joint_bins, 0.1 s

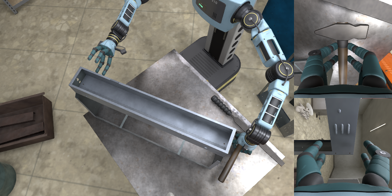R joints 81 21 -68 65 -153 18 -135, 781 -43 361, 90 45 0, 0 0 100, 98, tips 19 -57 131, 19 57 131, -19 57 131, -19 -57 131. L joints 55 74 -49 57 -97 87 85, 454 620 69, 8 -4 -100, -28 96 -6, 17, tips 19 16 130, 19 -17 131, -19 -17 131, -19 17 130. Torso joints 506. Camera 862 590 1276, -16 -36 -92, -79 61 -10

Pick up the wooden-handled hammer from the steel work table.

128 128 128 128 128 128 128 223 128 128 128 128 128 128 128 128 128 128 128 128 121 143 130 140 149 119 130 4 128 128 128 128 128 128 128 128 128 128 128 128 128
